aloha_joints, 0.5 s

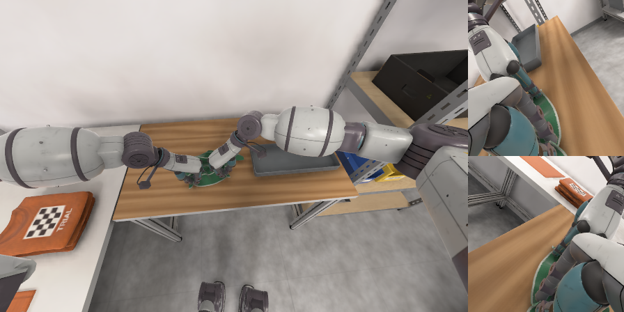R joints 92 30 -94 106 95 -54 -48, 513 98 828, 0 1 -100, -44 90 0, 0, tips 21 44 153, 29 62 154, 6 58 153. L joints 87 75 -97 130 68 -34 -8, 465 208 828, 0 0 -100, -42 91 0, 0, tips 21 -45 153, 31 -63 155, 5 -59 154. Torso joints 480. Camera 188 9 1431, 57 7 -82, 13 -99 0
[1.527, 1.302, -1.698, 2.268, 1.188, -0.595, -0.133, 0.00, 0.021, -0.045, 0.153, 0.031, -0.063, 0.155, 0.005, -0.059, 0.154, 1.602, 0.521, -1.637, 1.855, 1.657, -0.934, -0.838, 0.00, 0.021, 0.044, 0.153, 0.029, 0.062, 0.154, 0.006, 0.058, 0.153, 0.480]

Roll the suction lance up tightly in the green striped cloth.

[1.557, 1.315, -1.669, 2.285, 1.246, -0.633, -0.151, 0.00, 0.023, -0.061, 0.148, 0.029, -0.052, 0.150, 0.006, -0.056, 0.152, 1.625, 0.522, -1.611, 1.866, 1.680, -0.963, -0.824, 0.00, 0.023, 0.058, 0.149, 0.029, 0.052, 0.150, 0.007, 0.056, 0.152, 0.480]
